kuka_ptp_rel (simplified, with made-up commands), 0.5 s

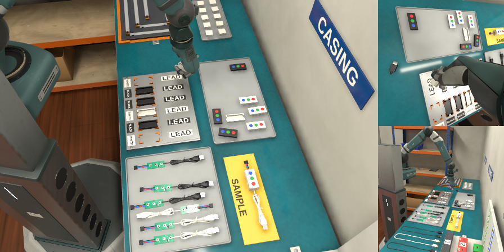R joints 62 41 109 30 62, 307 -389 76, 34 49 -80, -45 -66 -60, 0, tips 42 62 110, 20 42 63, 5 44 118. Torso joints 682. Base. Camera -434 -565 846, 56 11 -82, 18 -98 -1

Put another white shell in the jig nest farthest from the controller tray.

PTP_REL {A1 -5.73, A2 -2.25, A3 15.76, A4 -13.48, A5 -37.91}
